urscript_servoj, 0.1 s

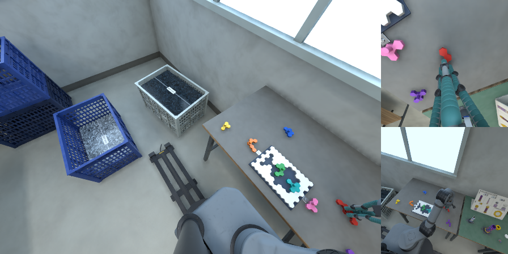R joints 47 -32 33 108 -11 45 -131, 515 -210 828, 0 0 -100, 97 24 0, 12. Torso joints 686. Base. Camera -20 222 1504, 30 40 -86, 80 -60 0
servoj([0.8280, -0.5591, 0.5845, 1.8850, -0.1936, 0.7794, -2.2905])
rq_move(231)
set_torso([0.686])
set_base([0.000, 0.000, 0.0000])

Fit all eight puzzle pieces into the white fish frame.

servoj([0.8259, -0.5564, 0.5613, 1.8801, -0.2031, 0.8118, -2.2998])
rq_move(255)
